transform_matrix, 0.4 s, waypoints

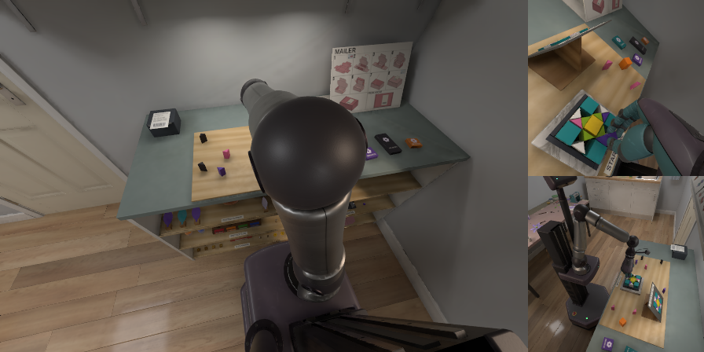R 453 -2 940, -2 18 -98, 2 -98 -18, 3, tips 14 37 124, 23 54 125, 5 56 125, -10 43 56, -22 42 51. Base. Head -12 54. Camera 13 139 1418, 57 -12 -81, -20 -98 0
matrix: 1.000 0.019 -0.021 0.453 0.023 -0.983 0.181 -0.002 -0.017 -0.181 -0.983 0.940; gripper: 0.003; thumb: 0.014 0.037 0.124; index: 0.023 0.054 0.125; middle: 0.005 0.056 0.125; ring: -0.010 0.043 0.056; little: -0.022 0.042 0.051
base: 0.000 0.000 0.000
head: -0.204 0.949

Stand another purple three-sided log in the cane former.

matrix: 1.000 0.019 -0.020 0.454 0.020 -1.000 0.014 0.007 -0.020 -0.014 -1.000 0.917; gripper: 0.000; thumb: 0.015 0.052 0.118; index: 0.021 0.046 0.121; middle: 0.005 0.047 0.121; little: -0.021 0.041 0.052
